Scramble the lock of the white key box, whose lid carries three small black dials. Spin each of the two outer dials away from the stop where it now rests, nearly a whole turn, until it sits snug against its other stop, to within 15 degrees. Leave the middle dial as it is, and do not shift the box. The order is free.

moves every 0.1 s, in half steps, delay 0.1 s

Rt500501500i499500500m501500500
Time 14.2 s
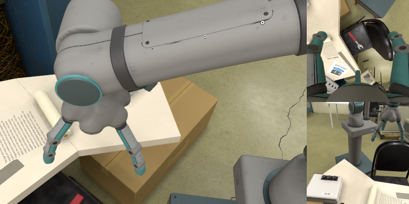C552 R486639328500600500491500400185t500394679i591553679m409553679e586536311

R502504514500498500500t500512500i490494500m510494500
R504510538500496500500
R504518562500492500500t500510499i491495499m509495499
R506524580500490500500t500507499i491495499m509495499
R508528588500488500500t500506500i490494500m510494500
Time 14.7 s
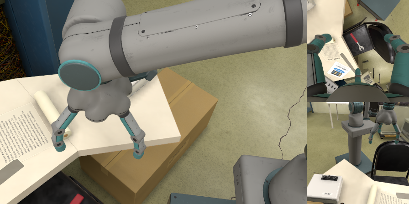C552 R487643341500600500496500400162t500409679i578545679m422545679e584537313

R508526590500488500500t500506500i490494500m510494500
R508526592502488500500t500506500i489494500m511494500
R506526592502488500500t500507500i490494500m510494500
R506526590502490500500t500508500i490494500m510494500
R508528590502490500500t500508500i490494500m510494500
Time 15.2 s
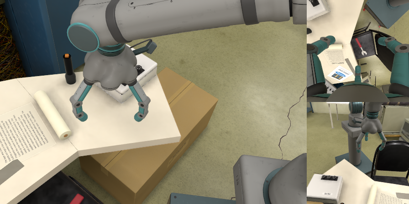C552 R489650366500600499508499400130t500419679i563536679m437536679e576539320

R508526592502488500500t500509500i490494500m510494500
R508526592502488500500t500509500i490494500m510494500
R506526590502488502500t500509500i490494500m510494500
R506528590502488502500t500509500i490494500m510494500
R508528590502490500500t500511500i490494500m510494500
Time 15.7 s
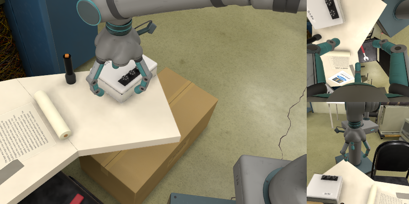C552 R492658392500600499520499402098t500433679i548527679m452527679e568545330

R508526590502490500500t500512500i489494500m510494500
R508526590502488500500t500512500i489494500m511494500
R508526590502488500500t500512500i489494500m511494500
R506524580502490500500t500512500i495497500m505497500
R504518566502492502500t500512500i495497500m505497500
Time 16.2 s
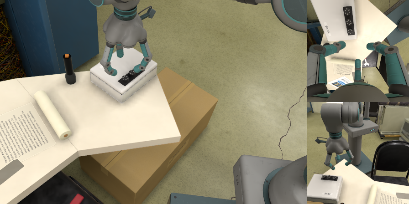C552 R494665416501600499530499405063t500452679i533519679m467519679e561553344

R502512542t500512500
R502504516502498500500t500503499i494497498m506497498
R500500502t500511496i483490493m517490493
Rt500504499i496497498m504497498
Rt500512497i489494495m511494495
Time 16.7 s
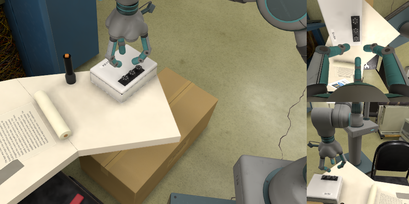C552 R495667421500600500532500405034t500467676i521512675m479512675e559555347

R502506502t500505503i498499504m502499504
R502514504500498500500t500507502i497498504m503498504
R500524506500496500500t500507502i503502504m497502504
R500528506500494500500t500504500i499499501m501499501
R500530506500494500500t500504500
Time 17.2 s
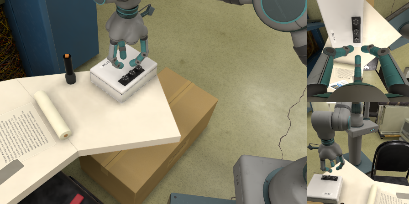C552 R495672422501600500535500406026t500477678i520511679m480512679e558557348

R500530508500494502500t500505497i490494495m510494495
R500530506500494500500t500500501i499500499m501500499
R500530504500494500500t500505498i493496496m507496496
R500530504500494500500t500497501i504502502m496502502
R502532504500494500500t500503498i497498499m503498499
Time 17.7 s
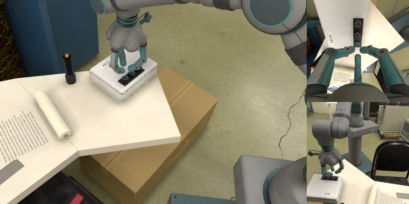C552 R495680424500600500540499408014t500481677i513508676m486508676e556561351

R500532502500494500500t500498501i504502502m496502502
R500528502t500503499i497499499m503499499
R500524500502496502500t500506497i493496496m507496496
R500520500t500507497i491495495m509495495
R500516500500500500500t500497502i506503503m495503503
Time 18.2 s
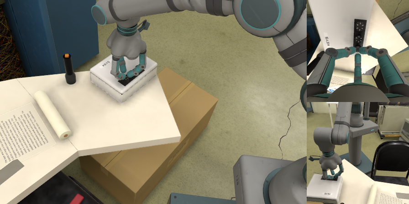C552 R495688424500600500544500410004t500486675i509505674m491505674e554564352

R500516500t500494504i509505505
R500510500
Rm494503503
Rm493503503
Rm492503504
Rt500501500i499500500
Rt500505500i496498500m498500503
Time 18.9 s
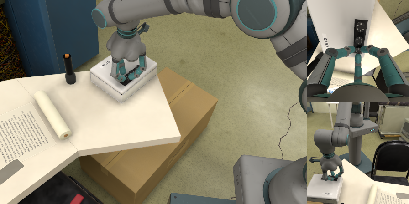C552 R495689425500600500544500410018t500480679i518510679m487508676e553565353

Rm499500503
Rt500503500i496498500m504498500
Rt500506497i493496496m507496496
hold
hold
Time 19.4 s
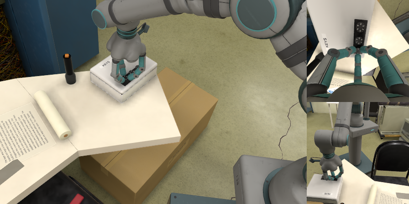C552 R495689425500600500544500410012t500485678i514508678m486508678e553565353

Rt500503498i495497497m505497497
R500504500t500503499i494497497m506497497
Ri493496496m507496496
R502512498500502500500t500504498i491495495m508495495
R506524496500508500500t500505498m509495495
R508530494500528500500t500506497i489494494m510494494
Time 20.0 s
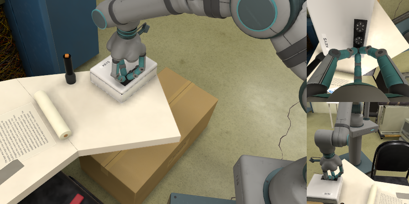C552 R495689425500600500542501409008t500488677i513507677m487507677e553565353

R508530494498554498500m511494494
R508530494498576498500t500507496i487493493m512493493
R508530494498590498500t500508496i487492492m513492492
R508530494498596498500t500509495i486492491m514492491
R508530494498596498500i485491491m515492491
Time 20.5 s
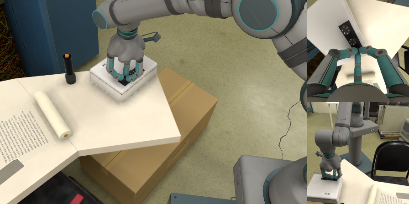C552 R495689424499600501472501404008t500488677i513507677m487507677e554564353

R508530494498596498500t500510494i484491490m516491490
R508530494498596498500t500511494i483490489m517490489
R508530494498596498500
R508530494498596498500t500513493i481489488m519489488
R508530494498596498500i480489487m520489487
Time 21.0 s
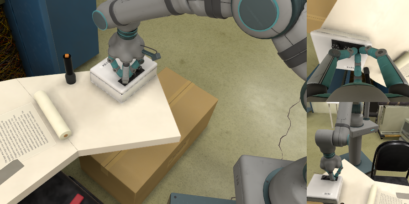C552 R495689425499600501407500462008t500488677i513507677m487507677e554564353

R508530494498596500500t500514492i479488486m521488486
R508530494496596500500
R508530494496596498500t500515491i477487484m523487484
R508530494498596498500t500516490i476487483m523487483
R508530494498596498500t500517489i476486482m524486482
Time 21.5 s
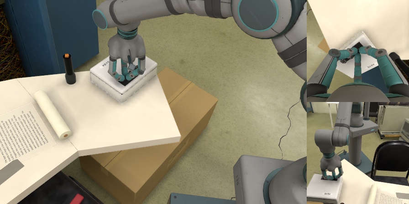C552 R495689425499600501413499550008t500488677i513507677m487507677e554564353

R508530494498596498500t500518489i475486481m525486481
R508530494498596498500i474485481m526485481
R508530494498596500500t500519488i473485480m527485480
R508530494498596500500t500520488i472484479m527484479
R506530494498596498500t500521487i471484478m528484478
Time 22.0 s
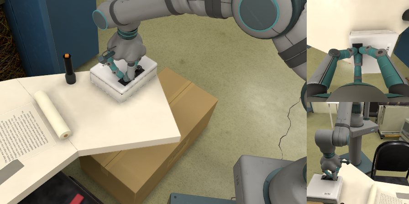C552 R495689425499600501485499599008t500488677i513507677m487507677e554564353

R506530494498596498500t500521486i471484476m529484477
R508530494498596498500t500522486i470483476m530483476
R508530494498596500500t500523485i469483475m531483475
R508530494498596500500i468482473m531482474
R506530494498596498500
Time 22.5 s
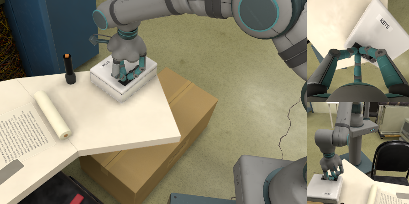C552 R495689425499600501569500573008t500488677i513507677m487507677e554564353

R506530494498596498500
R506530494498596498500
R506530494498592498500
R506526494498582498500
R502514498498560500500
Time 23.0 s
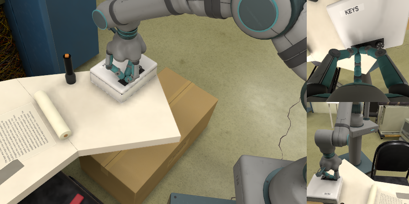C552 R495689424500600500600500496008t500488677i512507677m487507677e554565353

R500504500498536500500
R500504500500518498500
hold
R500504500
hold
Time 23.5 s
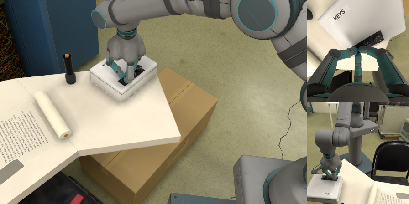C552 R495689424500600500598500479008t500488677i514505678m488508677e553565353

Rt500522485i469485475m529482475
Rt500513492i479491486m519488486
Rt500499499i495500497m503498497
Rt500491502i504505501m494502501
Rt500490503i505506502m493503502
Rt500490504i506507503m492504503
R500496500t500494502m496502502
R500486500t500499500i505504502m499500500
R500478502500490502500t500502499i505504502m501499500
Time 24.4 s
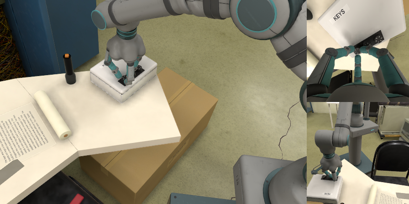C552 R495689424501600500598499479024t500477680i517511679m481511679e554565353

R500478504500464502500i501500500
R502484504500438500500i499498500m501500500
R502490504500420500500i498498499
R504492504500410500500
R506494506500406500500
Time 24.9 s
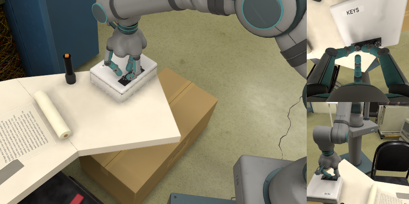C552 R495685425500600500595500530023t500479679i519511679m482511679e555563352

R506496508500404500500
R506496510500406500500
R508496510500406500500
R508498510500406500500
R508498510500408500500
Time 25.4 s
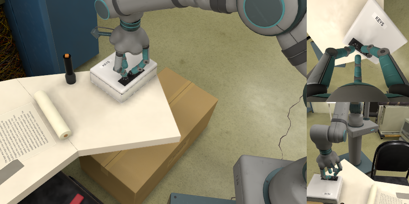C552 R497684428500600500535500594023t500479679i519511679m482511679e556563353

R508498510500408500500
R508498512500410500500
R510498512500410498500
R510498512500410500500
R510500512500410500500
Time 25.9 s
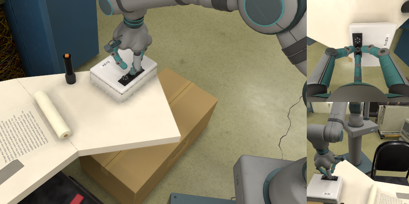C552 R500683431500600500451500587023t500479679i519511679m482511679e557563355

R510500512500410500500
R510500512500408500500
R510498512500408500500
R508500512500410500500
R508500512500410500500
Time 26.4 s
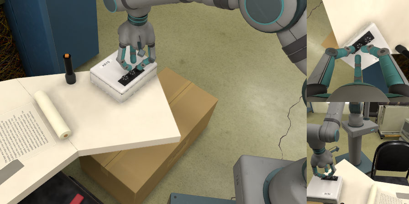C552 R502683434500600500402500518023t500479679i519511679m482511679e557564356

R510502510500408500500
R508502508500408500500
R508502508500406500500
R508502510500406500500
R506502510502406500500
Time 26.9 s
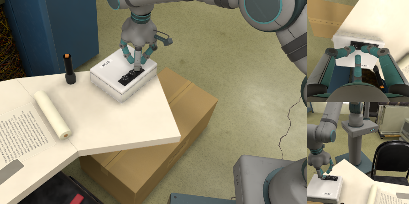C552 R505684437500600499424500435023t500479679i519511679m482511679e558565358

R506502506502406500500
R504500504500406500500
R504502504500406500500
R502504504500406500500
R502506502500408500500
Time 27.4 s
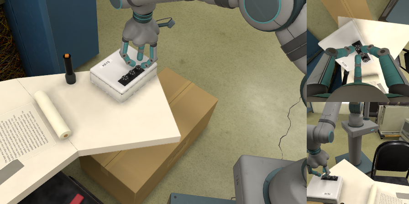C552 R506685438500600500503500400023t500479679i519511679m482511679e558565359

R500510500500420500500
R500516500500438500500
R500516500500468500500
R500514500
R500512500500500502500
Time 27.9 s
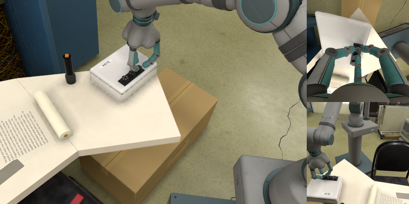C552 R506688438501600500555499417023t500479679i519511679m482511679e557567360

R500510500
hold
hold
Rt500502500i498499500m500499501
Rt500505500i496497500m503498501
Rt500505500i496497500
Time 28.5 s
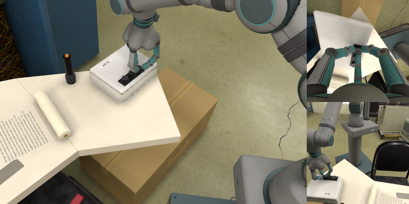C552 R506690439500600500555500417020t500480679i518510679m484509678e557567360

Rt500503500i495497500m499500500
Rt500502499i497499499m502498499
Rt500506497i493496496m507495496
Rm509495496
Rm507496497
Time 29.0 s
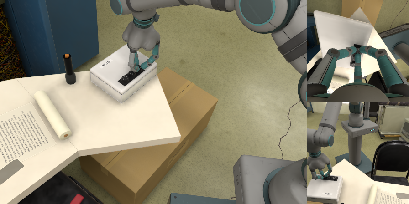C552 R506689438500600500555500417008t500487677i513507678m487507678e557567360

Rt500503499i494497497m507496497
Rt500503499i493497496m508496496
Rt500504498i492496495m509496495
Ri491495495m509495495
R502512498500504500500t500505497i490495494m510494494
R506526496500508500500t500506497i489494494m511494493
R508530494500530498500t500507496i488494492m512493492
R508530494500558498500i487493492m513492492
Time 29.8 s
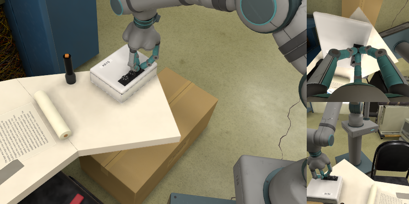C552 R506689438499600500546501411008t500488677i513507678m488507678e557567359

R506530494498578498500t500508495i486493491m514492491
R508530494498590498500t500509495i485492491m515491491
R508530494498596498500t500510495i484492490m516491490
R508530494498596498500t500511494i483491489m517490489
R508530494498596498500t500512494i482491489m518490488
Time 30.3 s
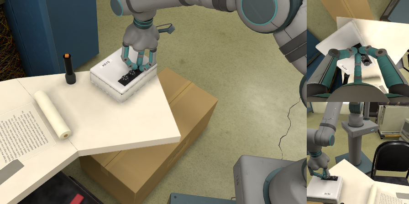C552 R506689438499600501466501406008t500488677i513507677m488507678e558567359

R508530494498596498500t500512493i481490488m519489487
R508530494496596498500t500513493i480490487m520488487
R508530494496596498500t500514492i479489486m521488486
R508530494498598498500m522487485
R508530492498598498500t500515491i477488484m522487484
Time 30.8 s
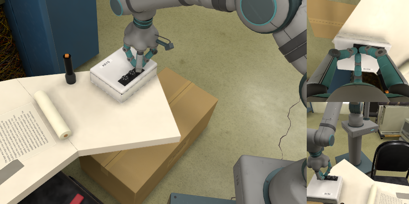C552 R506689439499600501405500469008t500488677i513506677m488507678e557567359

R508530492496596498500t500516491m523486483
R508530492496596498500t500517490i475487483m524486482
R508530492498596498500t500517489i474487481m525485481
R508530492498596498500
R508530492498596500500t500519488i473486480m526484479
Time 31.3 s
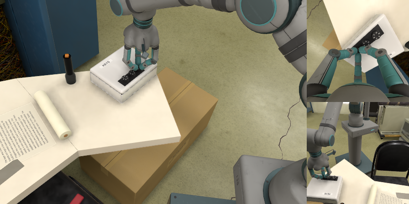C552 R506689439500600501417499555008t500488677i514506678m489507678e557567359

R508530492498596500500i472485479m527484479
R506530492496596498500t500520487i471485478m528483477
R506530492496596498500t500521487i470485477m529483477
R506530492498596498500t500522486i469484476m529482476
R506530492498596498500i468484475m530482475
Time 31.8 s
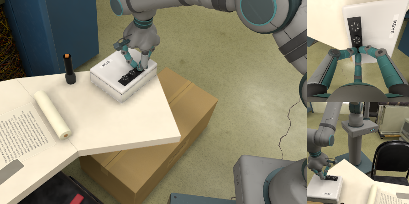C552 R506689439500600501492499600008t500488677i514506678m489507678e557567359

R506530492498596500500t500523485i468483474m531481474
R506530492498598500500t500524484i467483473m532481473
R504530492498598500500
R504530492498596498500
R504530494498596498500
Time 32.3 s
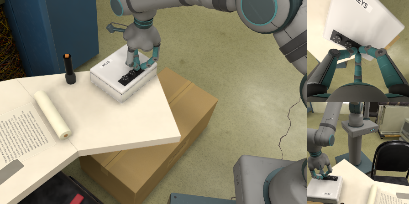C552 R506689438500600501574500568008t500488677i514506678m489508678e557567359

R506530494498594500500
R506530494498592500500
R504524496498580500500
R500512500498558498500
R498504502498534498500
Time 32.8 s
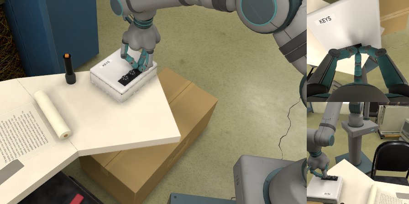C552 R506689438500600500600500499008t500488677i514506678m489507678e557567360

R500502502500514500500
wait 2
Rt500520486i470486476m528482476
R500500502t500502495i488496490m509493490
R500498502t500484500i513511500m483508500
R498494502t500470502i524517501m474514501
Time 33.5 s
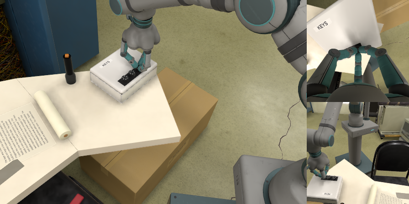C552 R506690438500600500600500493009t500486676i514505676m489507677e557568360

R498474500t500469504i529519503m469518503
R500456498t500481502i518511502m482511502
R500432500t500494501i506504501m493504501
R500418500
R500422500m501499500
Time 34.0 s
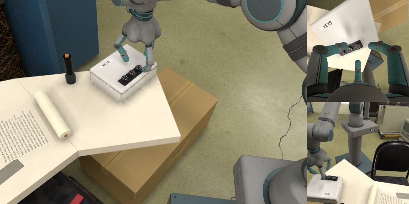C552 R506678438500600500600500493072t500455679i540523679m460523679e560562356

R500442500
R500468500
hold
R500500500
hold
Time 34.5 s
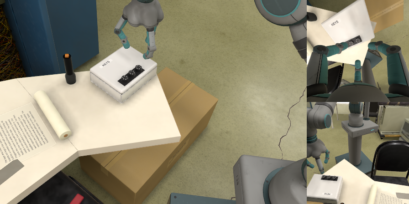C552 R506667438500600500600500493070t500455679i539523679m461522679e562559355

hold
hold
hold
hold
hold
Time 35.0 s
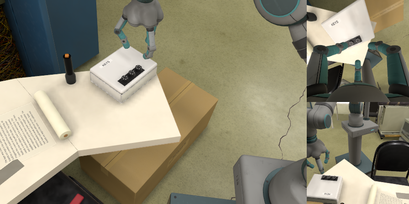C552 R506667438500600500600500493070t500455679i539523679m461522679e562559355

hold
hold
hold
hold
hold
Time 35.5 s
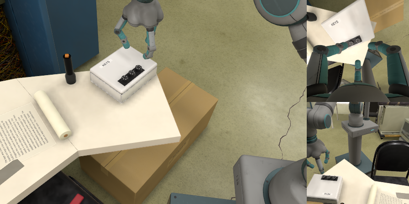C552 R506667438500600500600500493070t500455679i539523679m461522679e562559355

done
